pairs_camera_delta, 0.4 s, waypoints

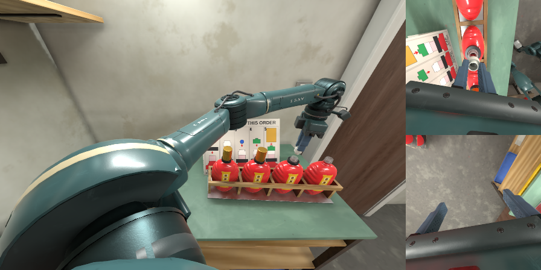R 455 281 10, 0 84 54, -56 -44 70, 110. L 371 42 515, 0 85 53, -34 50 -79, 19. Base. Head 56 32. Camera 586, 0 -84 -54

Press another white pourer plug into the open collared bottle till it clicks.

R: position x=+0 y=+0 z=+0 | L: position x=+0 y=+8 z=+5 grip=-5 | base forward=+0 left=+0 turn_left=+0.0
